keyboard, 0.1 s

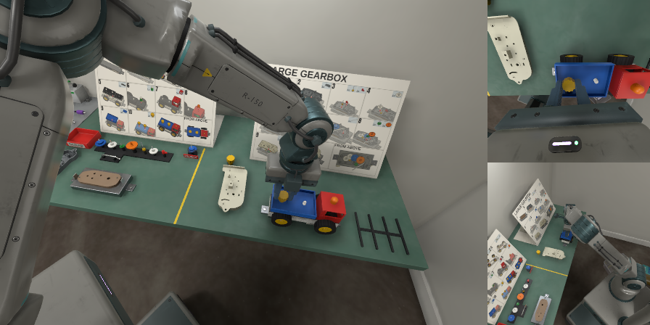R 122 458 302, 0 100 0, 100 0 -9, 24. Camera 550, 3 75 66, 100 -5 0

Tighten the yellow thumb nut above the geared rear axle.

> e1 x7
